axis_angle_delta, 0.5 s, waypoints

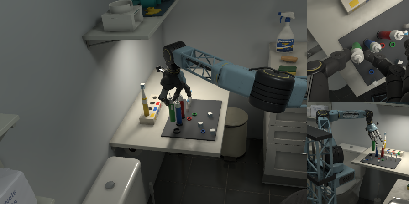R 779 248 1023, 25 -11 -96, -23 -97 5, 21, tips 0 -24 176, 30 98 176, 0 20 178, -30 98 176. Base. Camera 34 1268 1800, 55 -65 -52, -81 -58 -12

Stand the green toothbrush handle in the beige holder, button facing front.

position: 9.6 -7.1 1.5; rotation: 0.02 0.00 1.00 16.9; gripper: 0.6; thumb: 0.0 1.2 -0.4; index: 0.0 -0.4 0.1; middle: 0.0 -1.7 -0.7; ring: 0.0 -0.4 0.1
base: 0.0 0.0 0.0
